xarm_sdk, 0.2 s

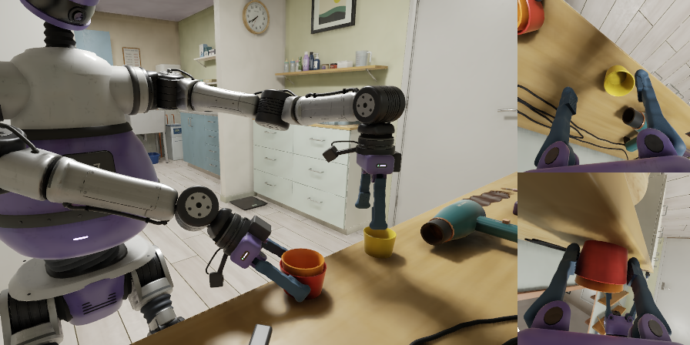R 626 225 25, 55 61 -57, -75 67 0, 75. L 643 410 101, 1 0 -100, -75 66 0, 94. Camera 964 -125 333, -76 60 -25, 62 78 -1
right.set_servo_cartesian([625.6, 225.0, 24.9, 179.8, 55.2, -131.9])
right.set_gripper_position(634)
left.set_servo_cartesian([643.3, 409.7, 101.5, -179.8, 0.4, -131.6])
left.set_gripper_position(796)

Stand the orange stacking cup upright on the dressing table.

right.set_servo_cartesian([625.5, 225.0, 24.8, 179.8, 55.2, -131.9])
right.set_gripper_position(604)
left.set_servo_cartesian([640.5, 360.8, 103.5, -179.9, 0.1, -131.6])
